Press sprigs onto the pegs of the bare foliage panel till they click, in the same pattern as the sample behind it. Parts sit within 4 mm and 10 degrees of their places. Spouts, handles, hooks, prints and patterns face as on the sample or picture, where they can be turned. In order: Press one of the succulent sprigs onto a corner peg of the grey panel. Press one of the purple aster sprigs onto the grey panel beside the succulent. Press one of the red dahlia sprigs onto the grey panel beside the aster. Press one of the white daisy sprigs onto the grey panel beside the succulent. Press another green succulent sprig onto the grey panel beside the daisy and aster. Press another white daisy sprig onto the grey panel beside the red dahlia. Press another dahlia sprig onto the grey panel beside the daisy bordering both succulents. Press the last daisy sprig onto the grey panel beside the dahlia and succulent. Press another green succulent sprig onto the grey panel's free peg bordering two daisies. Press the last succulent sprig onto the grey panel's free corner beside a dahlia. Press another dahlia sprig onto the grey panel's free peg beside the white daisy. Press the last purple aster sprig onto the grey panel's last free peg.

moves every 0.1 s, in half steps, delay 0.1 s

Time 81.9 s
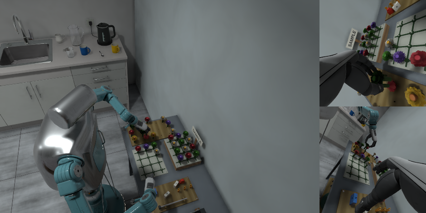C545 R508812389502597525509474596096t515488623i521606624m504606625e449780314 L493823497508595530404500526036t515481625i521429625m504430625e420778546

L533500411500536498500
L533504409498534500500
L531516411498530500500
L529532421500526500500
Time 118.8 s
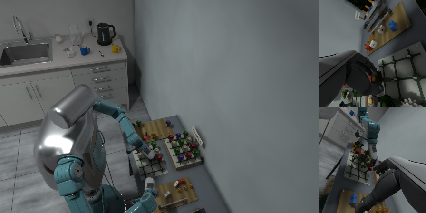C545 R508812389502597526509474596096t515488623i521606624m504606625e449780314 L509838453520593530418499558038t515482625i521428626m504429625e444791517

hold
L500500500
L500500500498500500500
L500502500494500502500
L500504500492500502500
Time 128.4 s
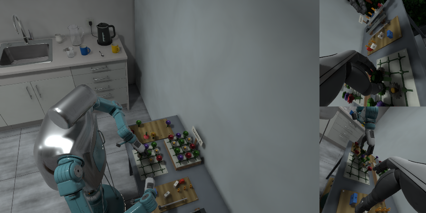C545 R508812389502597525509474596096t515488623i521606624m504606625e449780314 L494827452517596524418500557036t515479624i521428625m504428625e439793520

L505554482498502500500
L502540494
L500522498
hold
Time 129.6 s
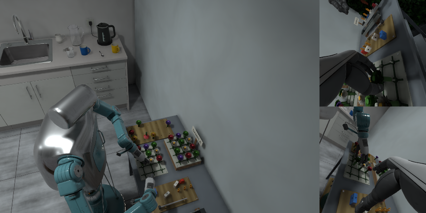C545 R508812389502597526509474596096t515488623i521606624m504606625e449780314 L494839448524593527419504558038t515481625i522427625m504427625e435797517

L502512500
L500512500
L500512500
L500512500
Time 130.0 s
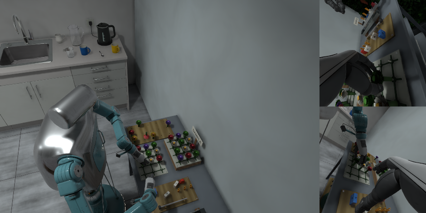C545 R508812389502597526509474596096t515488623i521606624m504606625e449780314 L494841448524593527419504558038t515481625i522427625m504427625e434797517

L500510500
hold
L500502500
hold
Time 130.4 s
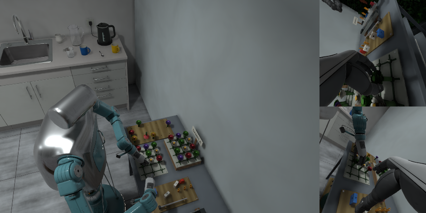C545 R508812389502597526509474596096t515488623i521606624m504606625e449780314 L494843448524593527419504558038t515481625i522427625m504427625e434797517

hold
L498502500t501494499i499504500
L498502498t502487498i499509499m500504499
L498504498t503479495i499514497m500507498
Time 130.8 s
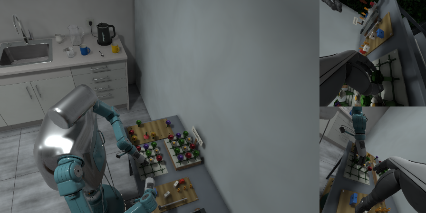C545 R508812389502597526509474596096t515488623i521606624m504606625e449780314 L494843448524593527419504558037t515480624i521427626m504427625e434798517

L500506500t503475494i499517496m500508498
L500510500t503474493i499518495
L500514500500500500500t503472492i499520495m500508498
L500518502t504469490i499522494m501509497
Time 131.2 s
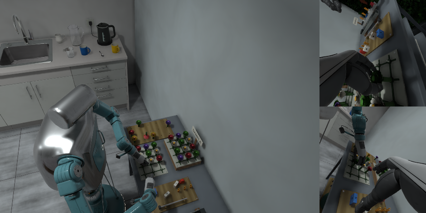C545 R508812389502597526509474596096t515488623i521606624m504606625e449780314 L494843448525593527419505558035t514479624i521428625m504429625e433798516

L500522502t505467489i499522493m501510497e500498502
L500522504
L500520504t505467489
L500506504
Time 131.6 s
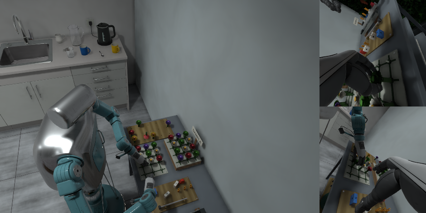C545 R508812389503597526509474596096t515488623i521606624m504606625e449780314 L494843448525593526419506558035t513479624i520429625m504430625e434797516

L500494504
L500492504
hold
hold
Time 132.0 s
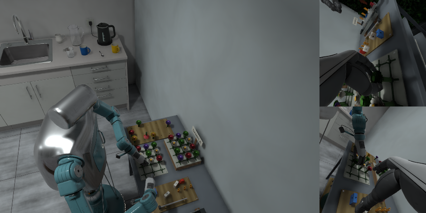C545 R508812389502597526509474596096t515488623i521606624m504606625e449780314 L494843448524593527419504558034t515478624i521428625m504429625e434797517

L502494502
hold
Lt502469490
Lt501476493i500517495m500508497
L502496502t500492498i500506499m500503499
L502498502t500501500i500499500m500499500
Lt500501500i499499500m500498500
Lt500502500i499498500m500497500
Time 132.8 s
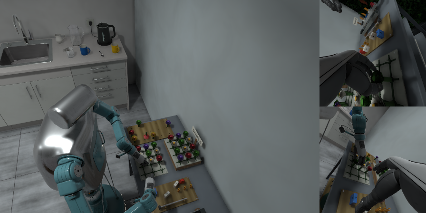C545 R508812389502597526509474596096t515488623i521606624m504606625e449780314 L494843448524593527419505558037t515480624i521426625m504428625e434797517

L502498500t500502500i499498500m500497500
L500494502t500506500i500495500m500494500
L498476508t500510500i500491500m500492500
L497460520t500507500i500494500
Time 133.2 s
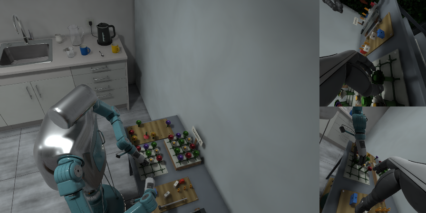C545 R508812389502597526509474596096t515488623i521606624m504606625e449780314 L494840449524593527419505558048t515485624i521421625m504422625e434797518

L494458550500496500500i500497500
L489466578500490502500
L484482597500488502500t500499500e467462575
L486494604500488502500e459454579
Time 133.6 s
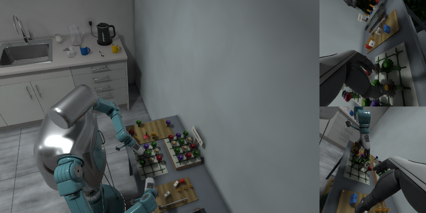C545 R508812389502597526509474596096t515488623i521606624m504606625e449780314 L492833464522593528416504553055t515489624i521418625m504418625e430790530

L486500606500486502500e453450572
L486500606500484502500e451446568
L486500608500484502500
L484502607500484502500
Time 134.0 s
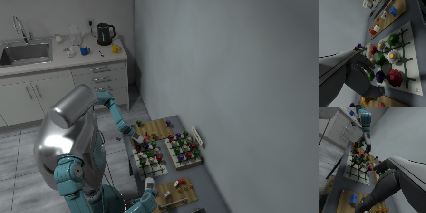C545 R508812389502597526509474596096t515488623i521606624m504606625e449780314 L489833487518594529410503544054t515488624i521418625m504418625e420779545

L486500606500482502500
L486500606500482502500
L486500606500484502500
L486500608500484502500
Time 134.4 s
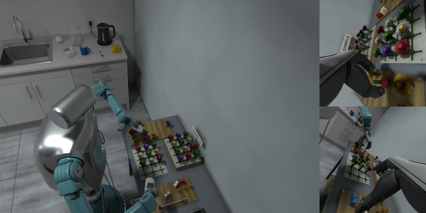C545 R508812389502597526509474596096t515488623i521606624m504606625e449780314 L485833510513594531405502532054t515488624i521418625m504418625e410764555

L486502608500486502500
L486502604500486502500
L486504596500488502500
L489504584500492502500
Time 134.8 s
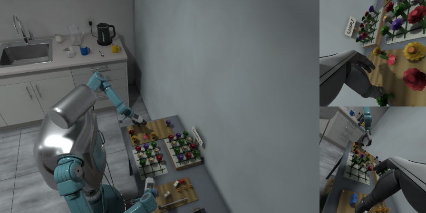C545 R508812389502597526509474596096t515488623i521606624m504606625e449780314 L482834532508595532403501522054t515488624i521418625m504418625e404750560

L492508562500494502500
L495508540500496500500
L497506520
hold
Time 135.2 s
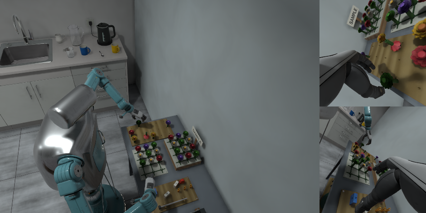C545 R508812389502597526509474596096t515488623i521606624m504606625e449780314 L481835542507595532402501520054t515488624i521418625m504418625e403746560

hold
hold
L498512498
L498526498
L500536498500500502500
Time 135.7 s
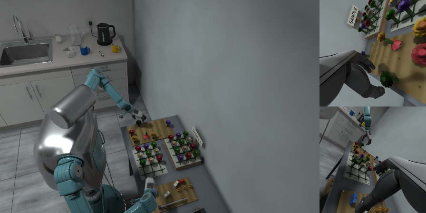C545 R508812389502597526509474596096t515488623i521606624m504606625e449780314 L481837542507595532402501520054t515488624i521418625m504418625e403748560

L500536500t500497500i500503500m500503500
L500528498t500495500i500505500m500505500
L500518500t500495500
L500508500t500496500i500505500m500505500
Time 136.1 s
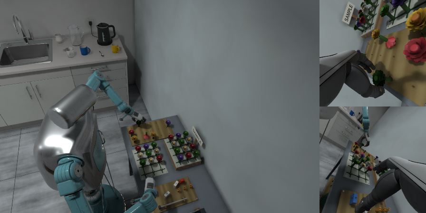C545 R508812389502597526509474596096t515488623i521606624m504606625e449780314 L481843542506595532402500520048t515485624i521421625m504422625e404753559

Lt500496500i500505500m500505500
Li500505500m500505500
Lt500496500i500505500m500505500
Lt500501500i501500500m500505500
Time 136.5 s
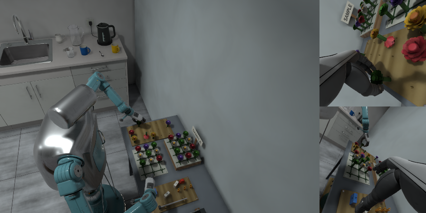C545 R508812389502597526509474596096t515488623i521606624m504606625e449780314 L481844542506595532402500520040t515482624i521426626m504427625e404753559

Lt500499500i500502500m501500500
Lt500495499i500504499m500500499
L500494502
L500482502498500500500m500501500
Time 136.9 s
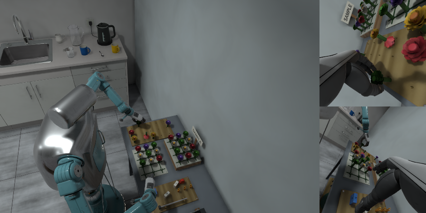C545 R508812389502597526509474596096t515488623i521606624m504606625e449780314 L481844542506595532402500520038t515481624i521428625m504428625e404753559

L502464498i500502500
L506448490t501497500
L517432469500502500500
L528426445500506500500
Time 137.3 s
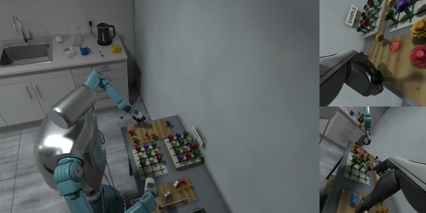C545 R508812389502597526509474596096t515488623i521606624m504606625e449780314 L482833539506595531402500520038t515481624i521428626m504428625e403747560

L537440425500508500500t500498500
L545460412500510500500
L550478404500512500500e553572480
L550490400500512500500t500497500m500501500e563576470
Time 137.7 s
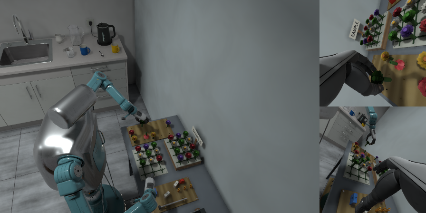C545 R508812389502597526509474596096t515488623i521606624m504606625e449780314 L491823521508595531404500527037t515481624i521428626m504429625e410756558

L550496400500512498500e567576462
L550500400500514498500
L550500400500514500500
L550500402500514500500
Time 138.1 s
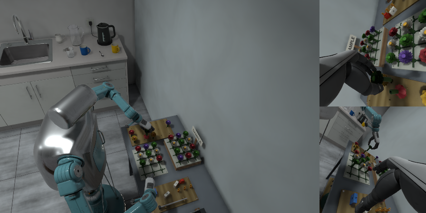C545 R508812389502597526509474596096t515488623i521606624m504606625e449780314 L502823499512595530407500536037t515480624i521428626m504429625e426772548

L550500402500514500500
L548500400500516500500
L548500400500516498500
L550500400498514498500
